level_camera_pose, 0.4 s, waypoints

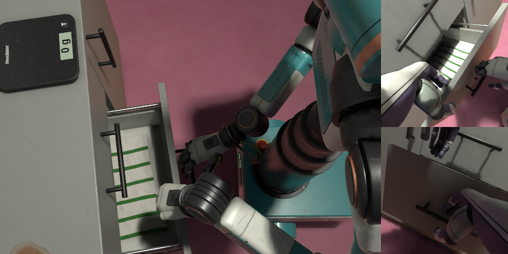R 15 1054 224, -26 88 -39, -93 -34 -16, 40, tips 15 20 122, 21 75 123, 4 75 123, -12 76 120, -28 76 108. L -13 909 128, 26 96 -4, 95 -27 -18, 45, tips 15 -17 122, 21 -77 123, 4 -77 123, -12 -77 120, -28 -79 107. Camera 1497, 0 95 32, 100 0 0
R504763306474588461407466484040t500500500i500500500m500500500r500500500l500500500 L497727282526596496595473482045t500500500i500500500m500500500r500500500l500500500

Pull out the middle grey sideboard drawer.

R501746320482592464405475483040l500501500 L497727282526596496595473482037t500494500i500506500m500502500r500502500l500501500
